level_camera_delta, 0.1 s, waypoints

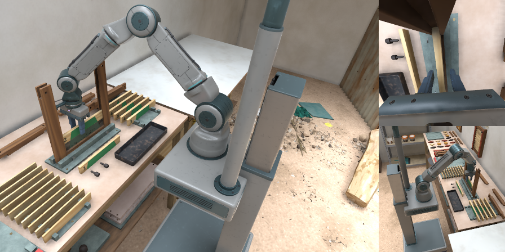R -388 719 875, 0 100 0, -89 0 46, 36. Base. Camera 827, 6 60 80, 99 -10 0

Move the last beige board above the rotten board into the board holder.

R501500500500501499464 B500500500
